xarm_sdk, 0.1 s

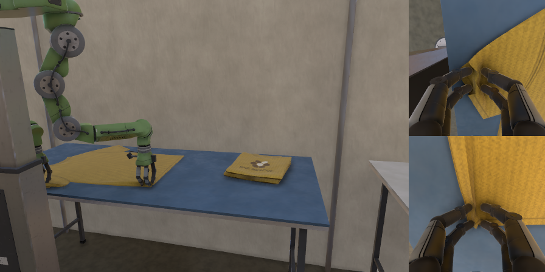R 253 -394 17, 1 0 -100, 100 -6 1, 13, tips 18 -15 146, 18 14 147, -18 14 147, -18 -13 147. L 168 103 16, 0 0 -100, 100 -6 0, 14, tips 18 14 147, 18 -16 147, -18 -17 146, -18 15 147. Base. Camera -923 -918 548, 95 20 -24, 20 -98 -2
right.set_servo_cartesian([253.1, -394.0, 16.7, 179.7, 0.1, 86.3])
right.set_gripper_position(86)
right.move_thumb(18.4, -14.7, 146.3)
right.move_index(18.4, 14.0, 146.8)
right.move_middle(-18.4, 14.0, 146.6)
right.move_ring(-18.4, -13.0, 146.7)
left.set_servo_cartesian([167.9, 102.9, 16.4, 179.9, 0.2, 86.5])
left.set_gripper_position(97)
left.move_thumb(18.4, 14.3, 146.8)
left.move_index(18.4, -16.1, 146.7)
left.move_middle(-18.4, -16.7, 146.2)
left.move_ring(-18.4, 15.3, 146.6)
base.move(0.0, 0.0, 0.0)

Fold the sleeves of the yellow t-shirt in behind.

right.set_servo_cartesian([255.3, -394.3, 15.6, 179.8, 0.0, 86.3])
right.set_gripper_position(31)
right.move_thumb(18.4, -10.7, 146.3)
right.move_index(18.4, 9.0, 146.8)
right.move_middle(-18.4, 9.0, 146.6)
right.move_ring(-18.4, -8.1, 146.7)
left.set_servo_cartesian([170.1, 102.5, 14.3, 179.9, 0.1, 86.5])
left.set_gripper_position(36)
left.move_thumb(18.4, 8.3, 146.8)
left.move_index(18.4, -11.1, 146.7)
left.move_middle(-18.4, -12.7, 147.2)
left.move_ring(-18.4, 10.3, 146.6)
